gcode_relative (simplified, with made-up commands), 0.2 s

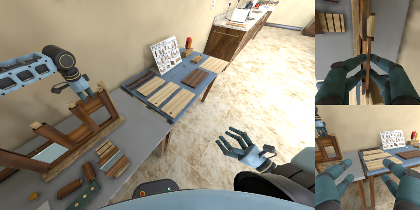R 271 -340 1020, 89 44 -9, 44 -90 -7, 60, tips 19 -38 131, 19 38 131, -19 38 131, -19 -38 131. L 561 287 1071, 11 9 -99, 75 65 14, 1, tips 19 9 130, 19 -8 130, -19 -9 130, -19 8 131. Base. Camera 129 -13 1465, 63 -10 -77, -16 -99 0

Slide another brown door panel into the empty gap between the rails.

T1 G91 G1 X0.0 Y0.0 Z0.0 A0.0 B0.0 C0.0 S60.3
T2 G91 G1 X-0.8 Y-0.9 Z-23.5 A4.7 B-5.4 C-0.1 S0.0
T2 M100 (thumb) 0.0 0.3 1.1
T2 M100 (index) 0.0 -1.5 0.8
T2 M100 (middle) 0.0 -0.9 1.0
